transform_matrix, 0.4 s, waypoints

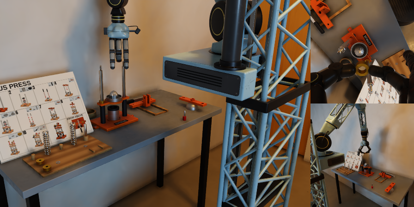R 630 52 319, 0 1 -100, -80 60 0, 23, tips 0 -25 158, 30 95 176, 0 22 160, -30 94 177. Base. Camera -520 963 629, 66 -67 -34, -71 -71 1
matrix: -0.597 -0.802 0.004 0.630 -0.802 0.597 0.009 0.052 -0.009 0.002 -1.000 0.319; gripper: 0.023; thumb: 0.000 -0.025 0.158; index: 0.030 0.095 0.176; middle: 0.000 0.022 0.160; ring: -0.030 0.094 0.177
base: 0.000 0.000 0.000

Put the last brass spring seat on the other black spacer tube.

matrix: -0.600 -0.800 0.007 0.656 -0.800 0.600 0.002 0.001 -0.006 -0.005 -1.000 0.329; gripper: 0.009; thumb: 0.000 -0.021 0.156; index: 0.030 0.095 0.177; middle: 0.000 0.016 0.158
